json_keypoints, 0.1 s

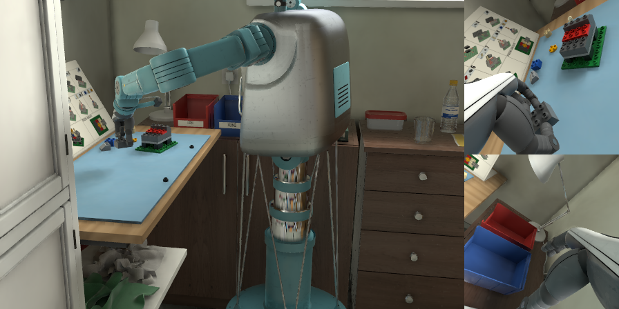R 300 -468 284, 0 0 -100, 100 0 0, 96, tips 15 -12 123, 21 106 124, 4 106 125. L 429 328 71, -1 1 -100, -83 56 1, 15, tips 17 -25 106, 17 -68 107, 6 -44 65. Base. Camera -590 1696 557, 41 -86 -29, -90 -43 0
{"right": {"points": [300.0, -467.6, 404.2, 242.0, -467.7, 284.2, 358.0, -467.7, 284.2], "thumb": [15.0, -12.0, 123.1], "index": [21.2, 105.6, 124.3], "middle": [4.1, 106.3, 125.3]}, "left": {"points": [430.0, 327.0, 191.3, 413.9, 337.6, 71.5, 443.2, 317.9, 71.1], "thumb": [17.2, -25.4, 106.4], "index": [17.2, -67.5, 107.4], "middle": [6.2, -43.7, 65.2]}, "base": [0.0, 0.0, 0.000]}

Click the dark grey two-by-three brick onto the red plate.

{"right": {"points": [300.1, -467.7, 404.2, 242.1, -467.7, 284.2, 358.1, -467.7, 284.2]}, "left": {"points": [435.4, 275.4, 202.3, 424.3, 279.4, 82.4, 443.6, 271.4, 82.2], "thumb": [17.8, -33.7, 102.9], "index": [18.3, -58.4, 103.9], "middle": [6.2, -43.7, 64.2]}, "base": [0.0, 0.1, 0.000]}
